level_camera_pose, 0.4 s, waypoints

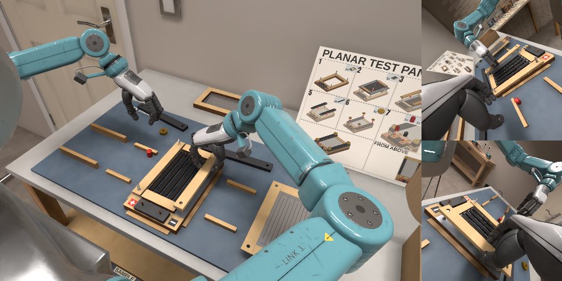R -8 545 511, -3 100 -3, -91 -2 41, 20, tips 16 30 124, 21 65 125, 4 64 125. L -186 502 650, 0 100 0, -95 0 32, 33, tips 15 -23 124, 21 -71 125, 4 -71 125. Base. Camera 614, 0 67 74, 100 0 0
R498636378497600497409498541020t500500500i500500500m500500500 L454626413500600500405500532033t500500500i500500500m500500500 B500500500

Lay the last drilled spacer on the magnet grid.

R498640378497600497409498541006t502516495i500491498m500494498 L454626412500600500405500532033i500501500 B500499500
